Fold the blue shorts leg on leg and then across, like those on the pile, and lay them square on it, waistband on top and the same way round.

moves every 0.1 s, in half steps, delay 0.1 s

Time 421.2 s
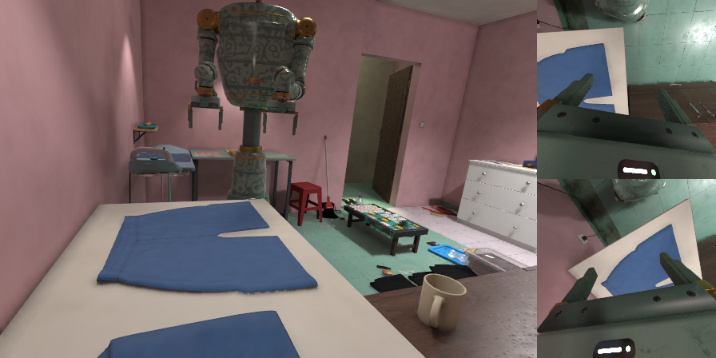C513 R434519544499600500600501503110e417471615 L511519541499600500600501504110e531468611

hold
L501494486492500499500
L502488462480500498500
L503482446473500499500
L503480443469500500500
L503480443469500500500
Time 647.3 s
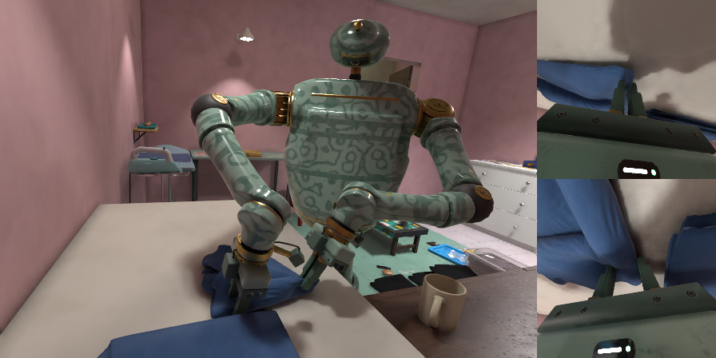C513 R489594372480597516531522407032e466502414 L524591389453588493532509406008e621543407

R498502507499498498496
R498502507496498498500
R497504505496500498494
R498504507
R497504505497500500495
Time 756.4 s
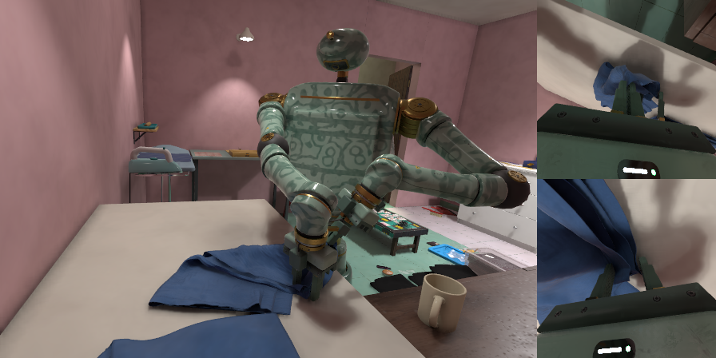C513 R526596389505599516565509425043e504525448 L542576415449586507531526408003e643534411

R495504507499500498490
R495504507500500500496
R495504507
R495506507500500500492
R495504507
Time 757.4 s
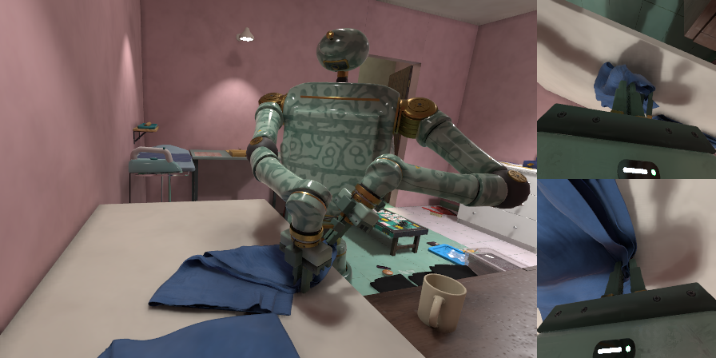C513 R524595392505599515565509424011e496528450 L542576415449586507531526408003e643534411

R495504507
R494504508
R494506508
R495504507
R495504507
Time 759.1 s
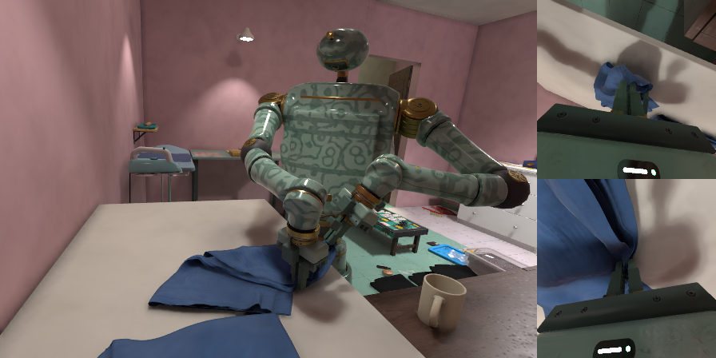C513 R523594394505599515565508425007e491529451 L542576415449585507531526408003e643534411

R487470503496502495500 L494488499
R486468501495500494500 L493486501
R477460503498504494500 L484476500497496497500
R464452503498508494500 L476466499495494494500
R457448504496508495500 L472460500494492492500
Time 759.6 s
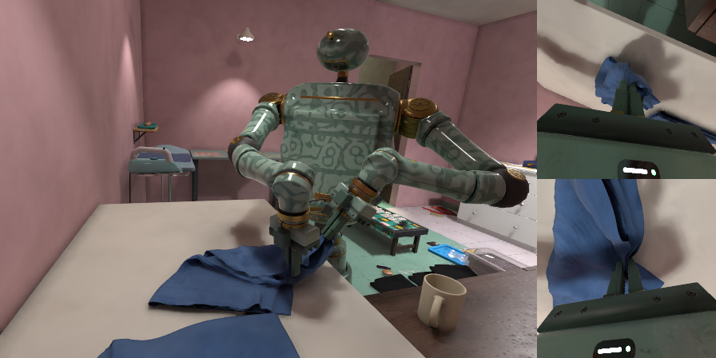C513 R517584394510599511563502422007e480527453 L539571415451587504533524409003e637532407

R455448505496510495500 L472458500495492491500
R457446504498510494500 L473458499495492491500
R458448506498510494500 L473460499495492491500
R457448504498508494500 L473460499495492491500
R457448504498508494500 L472460500495492491500
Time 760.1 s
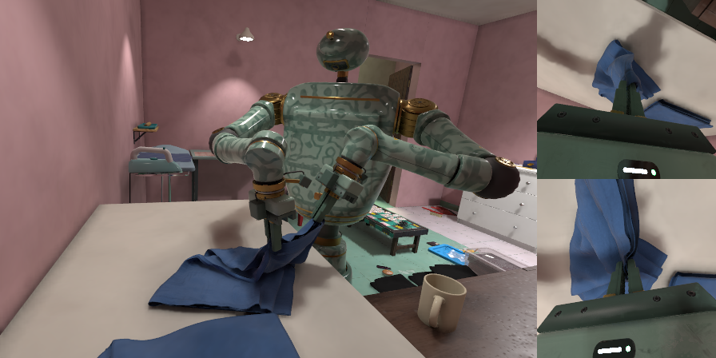C513 R505570395516598506556496417007e466522457 L531560414458591497542516411003e624524401

R458450509497510497500 L470460501494496492500
R459452513499510498500 L468460502493502495500
R457452514499510498500 L468462505493504495500
R457450514499510498500 L468462505493504495500
R456450513497508500500 L468462505495506497500
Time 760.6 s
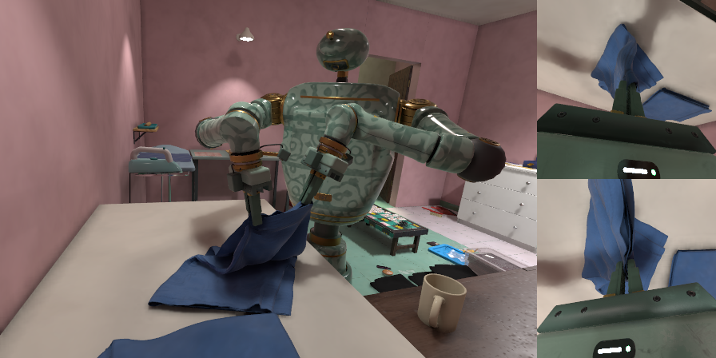C513 R494557398519598502548493412007e455515462 L522550415463593491542508410003e610514397

R459452513497508500500 L468460505495506497500
R459452513499510498500 L468460505493504495500
R457450514499510498500 L468462505493504495500
R457450514497510500500 L468462505496504495500e457470504
R459450513497508500500 L468460505495506497500
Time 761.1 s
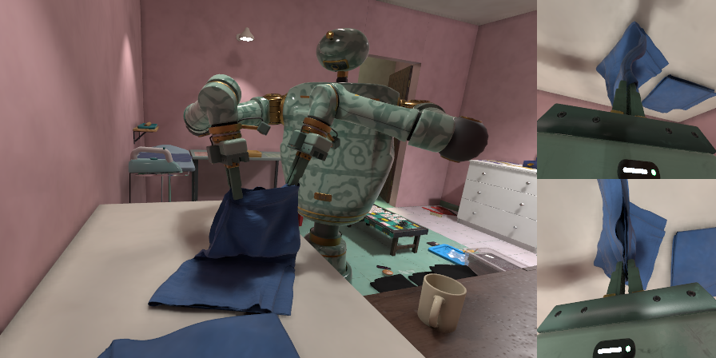C513 R482544402520598498540490409007e446507468 L514540416467594488538502408003e598504397

R469452512499508498500e481478515 L475458507495504497500
R479452512 L484454508496504498500
R483454514498504501500 L488452507496504498500
R482452512498506501500 L488452507
R482454512497506500500 L486454511497502500500
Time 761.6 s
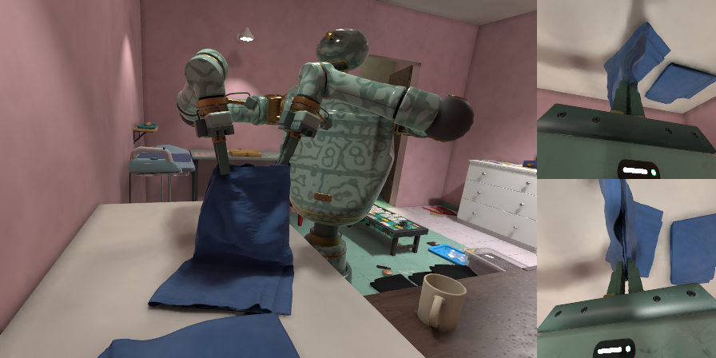C513 R476531405521598496535488407007e442500472 L508528417469594486535498406003e591494398

R483454514497504500500 L485452510497504500500
R485452513497504500500 L486452509496504498500
R483454511497504500500 L489456509496504498500
R491472508 L494472505
R497490503500502500500
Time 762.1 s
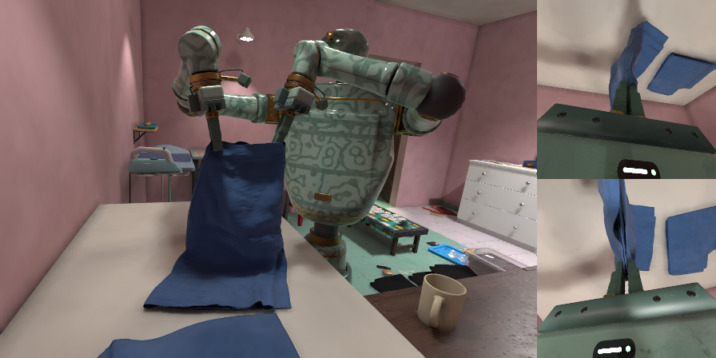C513 R472520408521597493532486406007e439493476 L505517419469594484532494405003e586485400

R500498500
hold
hold
hold
hold
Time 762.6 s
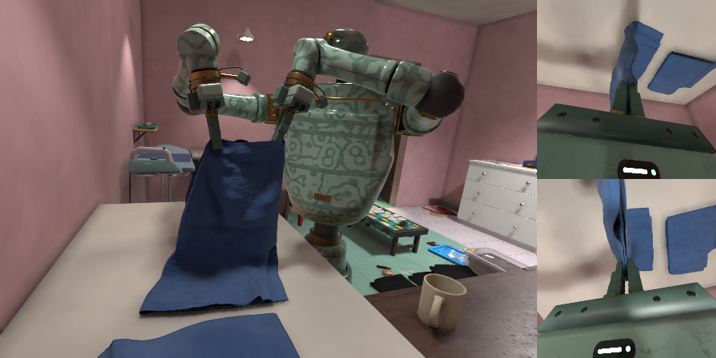C513 R472520408522597493531486406007e439493476 L505517419469594484532495405003e586485400

hold
hold
hold
hold
hold
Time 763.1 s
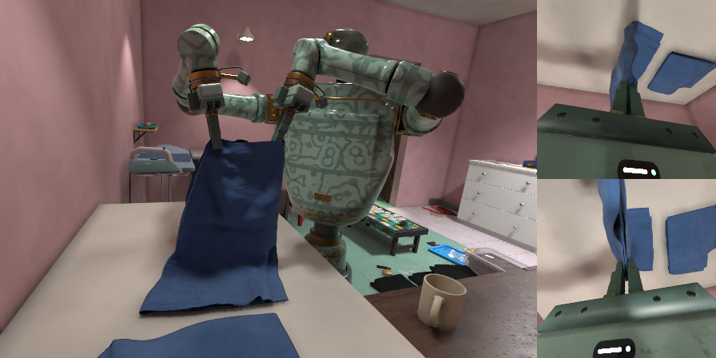C513 R472520408522597493531486406007e439493476 L505517419469594484532495405003e586485400

hold
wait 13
R500498503 L501498504
R495498507 L498498507e496508501 B501500502
R493498513501502502500 L496498511500502500500e488504504 B502501505
R490500519501504502500 L493500513500504500500 B504501508
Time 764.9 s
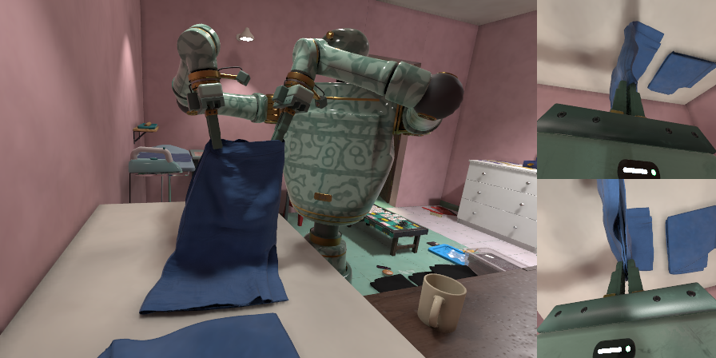C513 R471520408521597493531486406007e439493476 L505517419469594484532495405003e586485400

R488500523500506500500 L490498519500504500500 B505501510
R483498530500506500500e483510527 L486498524500504500500 B506502513
R478498536500506500500e479506535 L483498530500506500500 B507503515
R480498539500506500500e478500539 L484498531500508500500 B508503517
R479498543501508502500e477500542 L482498535500508500500 B508502519
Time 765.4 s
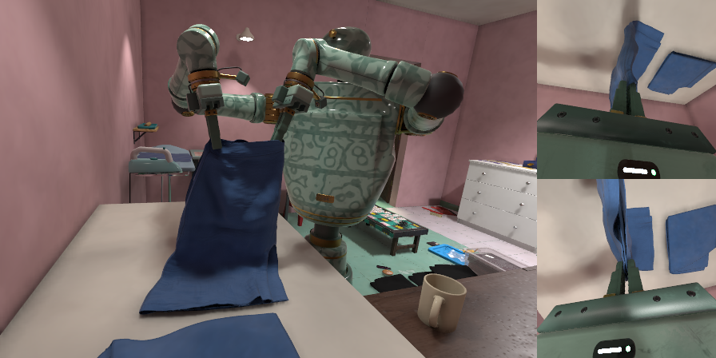C513 R471520408521597493531486406007e435494474 L505517419468594484532495405003e586485400

R474498547501508502500e475500549 L479500538500508500500 B509503521
R471498552500508500500 L477500542500508500500 B510503521
R471498552500510500500 L477498542500508500500 B510503522
R471498552500510500500 L474498541500510500500 B510503523
R470498555500510500500 L474498544500510500500 B511504524
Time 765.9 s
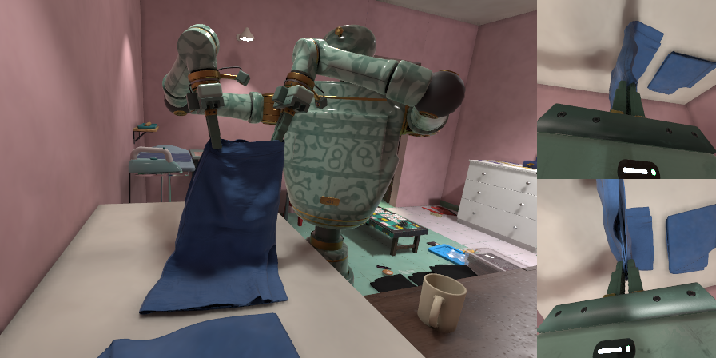C513 R471520408521597492531486406007e430494472 L504517419468594484532495405003e586484400

R470498555501510502500 L477498545500510500500 B511504523
R473498553501508502500 L477498542500508500500 B510503523
R473498553500508500500 L476498540500508500500e467504517 B510503522
R472498551500508500500 L478498539500508500500 B510503521
R474500547500508500500 L481500536500508500500 B509503520
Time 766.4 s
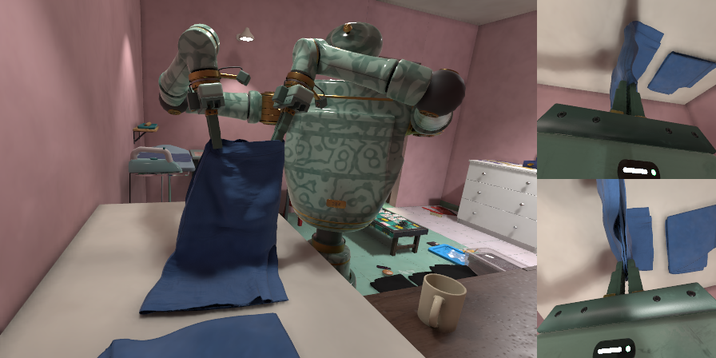C513 R471520408521597492531486406007e427493471 L504517419469594484532495405003e586484400

R477498542501508502500 L483500532500508500500 B508503518
R479498538501506502500 L484498531500506500500 B507502516
R483498532500506500500 L486498527500506500500 B506502514
R484498528 L488498523 B505502512
R488498523500504500500 L491498518500504500500 B505501509
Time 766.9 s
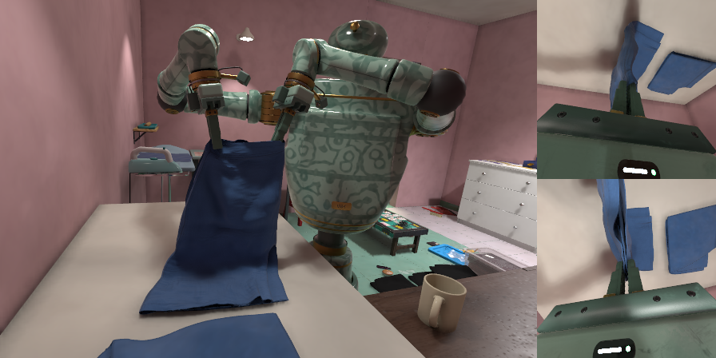C513 R471520408521597493531486406007e426493470 L505517419469594484532495405003e587483401

R493498516 L494498512 B503501507
R494498508 L496500508 B502501504
R498498504
hold
L501498502
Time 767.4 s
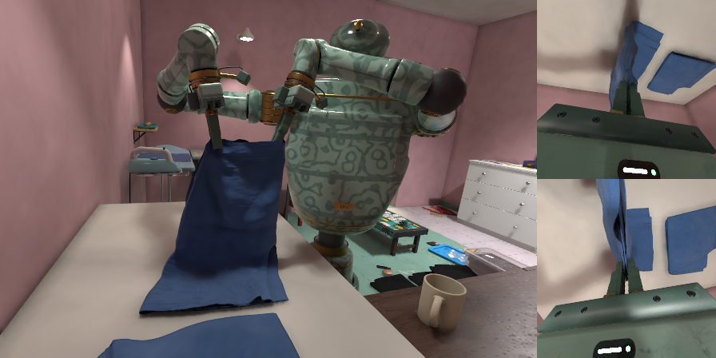C513 R472520408521597493532486406007e426492470 L505517419468594484532495406003e587483400

hold
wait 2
R498514517503500503500 L499514514501500502500
R493532532504500505500 L494530528
R490538539505500506500 L492536535501500502500
R489536540506500508500 L494536533501500502500
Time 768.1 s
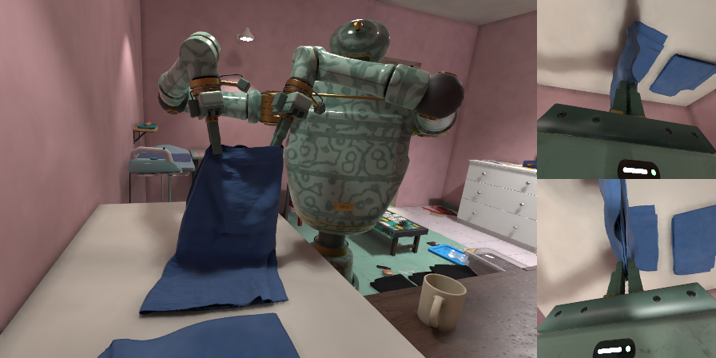C513 R470526413519598495532489406007e426493475 L504522424467593485532496405003e585486401

R490536539506500508500 L495536532503500503500
R492538538505500506500 L494534531503500503500
R492538538505500506500 L494536533
R490538539506502508500 L494536533503500500500e484530508
R490538539506500508500 L493536532504500502500e489532506
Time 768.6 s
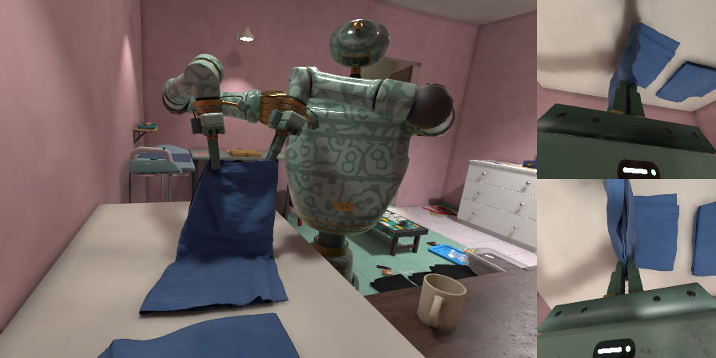C513 R468537423513599501532497405007e426493484 L502532432466593487532498405003e582492403

R493534532505500506500 L495534525503500503500e495528504
R501526504507500505500 L503526500504502502500
R508518475509500505500 L511518473508500501500
R511514457509500505500 L516514453510500502500
R513512453509500505500 L516514450510500502500
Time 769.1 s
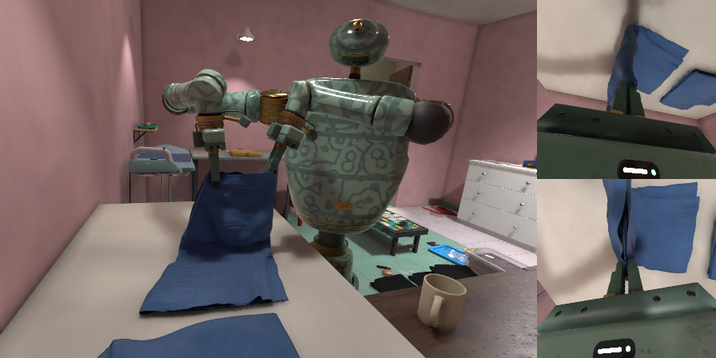C513 R469544422508599508532505405007e426495479 L502539430463593492532504405003e586500401

R513510459508500506500 L516512456510500502500
R511510460508500506500 L516512459508500501500
R513512459507500505500 L516512456508500501500
R511514457507500505500 L516514456508500501500
R511516460507500505500 L514516457508500501500
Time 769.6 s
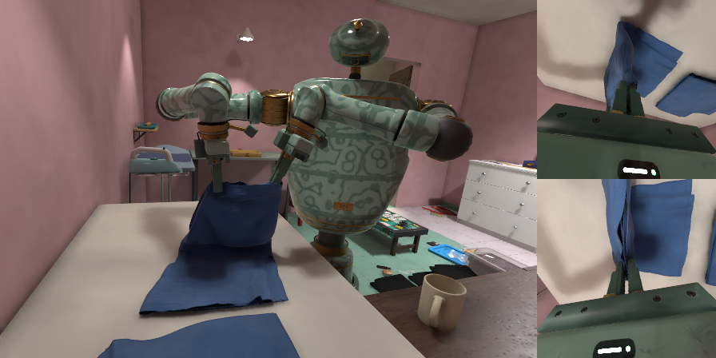C513 R472547410505599516532513406007e429499461 L506543418462592500531513406003e595507397

R511518463505500506500 L512520461508500501500e523534497
R509520464505500506500 L514522463508500501500
R509520464505500506500 L512522461508500501500
R509520464505498506500 L512522461508500501500
R509520464505498506500 L514522463508500501500
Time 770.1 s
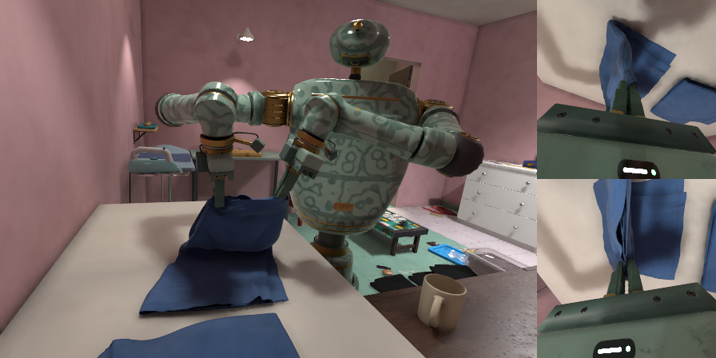C513 R475553400500598521531520407007e434502448 L509549407460591508531521407003e601515396

R509520464504500505500 L512522461507500502500
R509520464504500505500 L512522461507500502500
R509526467505498506500 L512526464507500499500
R509530470502498506500 L512530467507500499500
R507530471502498506500 L512532467507500502500
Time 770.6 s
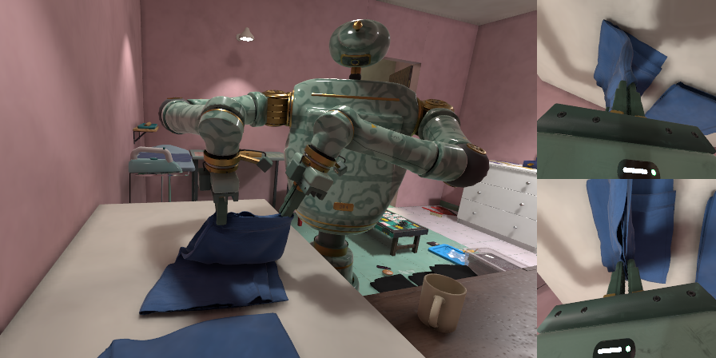C513 R478559390496597526531526409007e441506437 L512556397459590514530528409003e605521397

R507530471502500506500 L513534469507500502500
R509532470502500506500 L513534469507500502500
R510532471502498506500 L512534467507498502500
R507532471502498506500 L512532467507498502500
R508528472502498506500 L512530470507500502500
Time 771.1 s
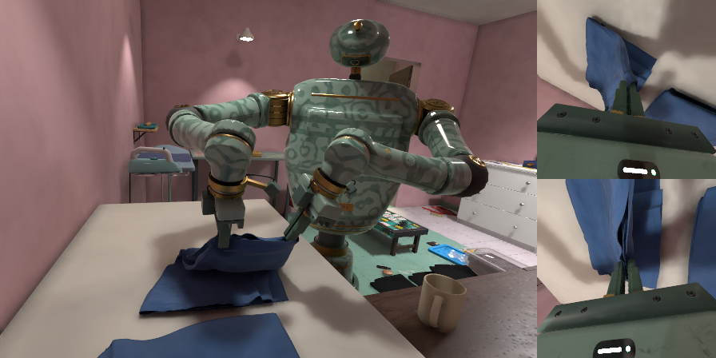C513 R480568382492595529531530410007e449510428 L515566388457588520530535411003e607526399

R505518483 L508518481
L503506495
hold
hold
L501498502502500499500
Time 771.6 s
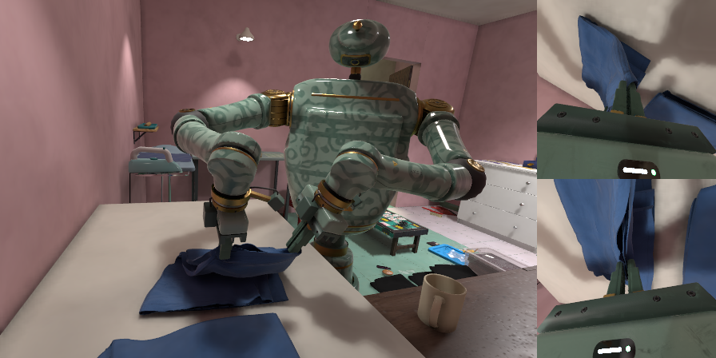C513 R481571380490595530530531410007e451512426 L515568386456587522529537412003e607528400

hold
hold
R501514494 L505514493503500500500
R504530486501500504500 L509532482506500501500
R506538482502498506500 L511542478508500501500
